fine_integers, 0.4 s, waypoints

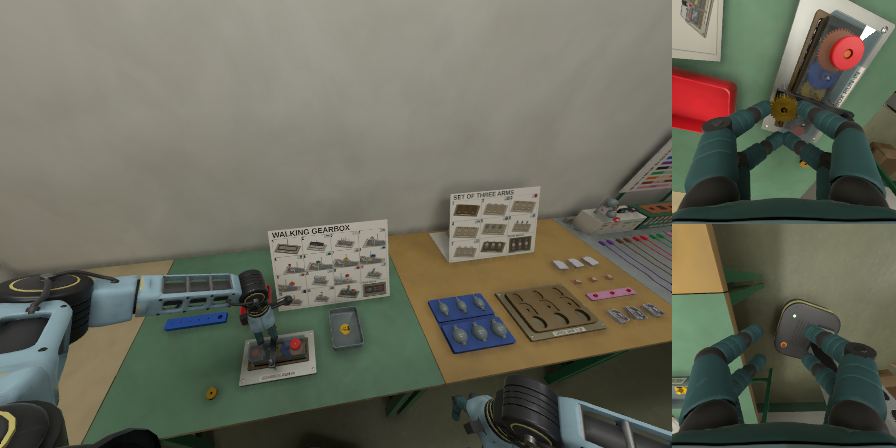R 261 -255 129, -1 0 -100, -95 -32 0, 41, tips 19 -29 131, 19 28 131, -19 28 131, -19 -29 131. L 385 281 95, -3 4 -100, -78 -62 0, 22, tips 19 19 130, 19 -19 131, -19 -6 126, -19 4 126. Base. Camera 136 16 780, 74 15 -66, 20 -98 0
26141,-25503,12854,25500,-18308,-78,4118,1876,-2899,13128,1857,2838,13081,-1857,2842,13117,-1857,-2911,13056,38546,28120,9518,-28068,13576,743,2163,1904,1878,13023,1857,-1905,13082,-1857,-594,12632,-1857,443,12620,0,0,0

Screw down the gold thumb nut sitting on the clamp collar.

26150,-25486,12855,25495,-18305,-82,4146,1876,-2903,13132,1857,2873,13087,-1857,2879,13123,-1857,-2948,13062,40321,28394,9542,-17542,25554,473,641,1878,-385,12060,1857,1491,11278,-1857,1157,11583,-1857,-1366,11511,3,-2,1
